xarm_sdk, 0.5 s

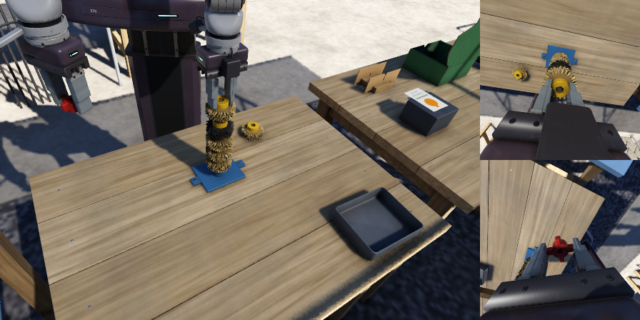R 394 -84 1051, 0 0 -100, -47 -88 0, 49. L 309 198 1009, 1 0 -100, 48 -87 1, 33. Base. Camera 900 192 1414, -70 7 -71, 3 100 7
right.set_servo_cartesian([394.0, -83.6, 1051.2, -179.9, 0.2, -27.9])
right.set_gripper_position(442)
left.set_servo_cartesian([309.2, 198.4, 1009.1, 179.6, -0.3, 29.0])
left.set_gripper_position(294)
base.move(0.0, 0.0, 0.0)

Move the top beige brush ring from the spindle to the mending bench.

right.set_servo_cartesian([392.9, -84.1, 1051.7, -179.8, 0.2, -27.9])
right.set_gripper_position(361)
left.set_servo_cartesian([309.2, 250.3, 1062.6, 180.0, -0.5, 29.0])
left.set_gripper_position(217)
base.move(-0.2, 0.0, 0.0)
